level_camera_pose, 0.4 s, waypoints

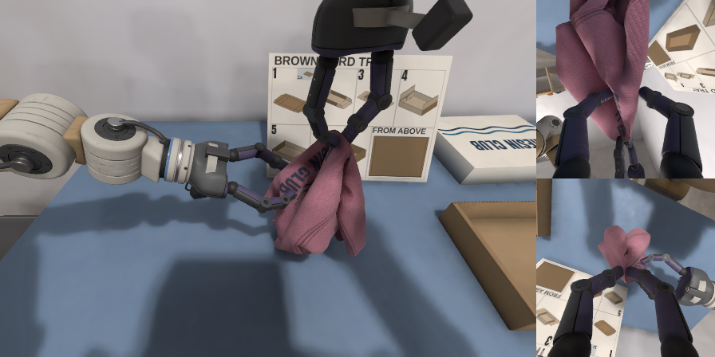R 87 165 235, 2 100 -7, -95 0 -31, 0, tips 0 -10 144, 0 7 144. L 29 268 261, 91 38 14, -8 -17 98, 36, tips 0 28 145, 0 -25 146. Base. Head 0 45. Camera 1244, 0 71 70, 100 0 0
R522541309502600493405500469000t500500500i500500500 L507567315591538514492483598036t500500500i500500500 B500500500 E500500

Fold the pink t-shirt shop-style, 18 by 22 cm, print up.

Rt500526483i500462472 L507567315591538514492483598012t500489498i500513498
